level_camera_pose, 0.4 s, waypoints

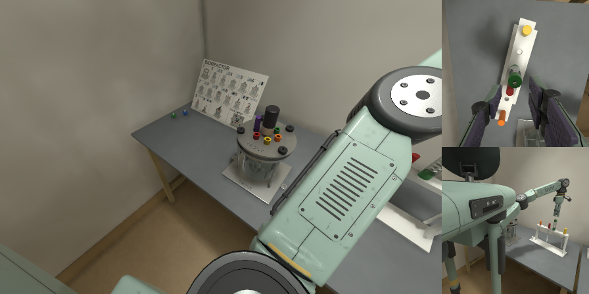R 573 231 272, 0 100 -1, -59 0 -81, 38. Base. Head 22 45. Camera 1351, 0 70 71, 100 0 0
R643558318500600499441500419038 B500500500 E500500

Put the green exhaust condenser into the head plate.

R643566318
